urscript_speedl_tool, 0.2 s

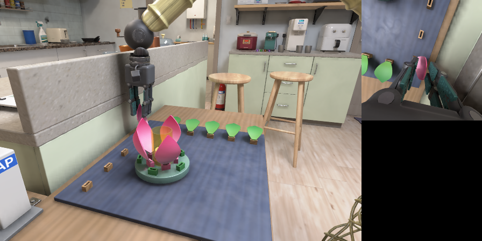R -131 238 706, -4 100 1, -96 -4 29, 27. Base. Camera 331, 0 37 93, 100 -1 0

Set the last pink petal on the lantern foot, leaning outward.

speedl(in_tool([0.000, -0.001, 0.018, 0.00, 0.00, 0.00]), a=5)
rq_move(193)
set_base([0.000, 0.000, 0.00])
